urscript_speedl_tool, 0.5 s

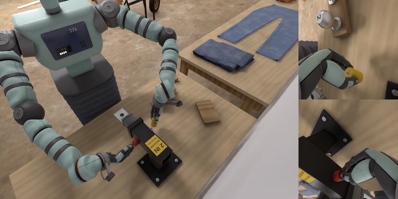R -104 636 271, 74 0 67, -6 100 6, 2, tips 13 33 103, 18 46 105, 4 47 105. L -2 682 430, -19 82 -54, 24 -50 -83, 21, tips 12 -21 104, 17 -54 105, 4 -55 105. Base. Camera 765, -3 77 64, 100 4 0

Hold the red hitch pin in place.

speedl(in_tool([0.000, 0.000, 0.001, 0.00, 0.00, 0.00]), a=5) # right
rq_move(247) # right
set_thumb([-0.001, -0.007, 0.004]) # right
set_index([0.000, 0.006, 0.003]) # right
set_middle([-0.001, 0.001, 0.001]) # right
speedl(in_tool([0.021, 0.059, -0.032, -0.65, -0.84, 0.33]), a=5) # left
rq_move(236) # left
set_thumb([0.000, 0.000, 0.000]) # left
set_index([0.000, 0.000, 0.000]) # left
set_middle([0.000, 0.000, 0.000]) # left
set_base([0.000, 0.000, 0.000])
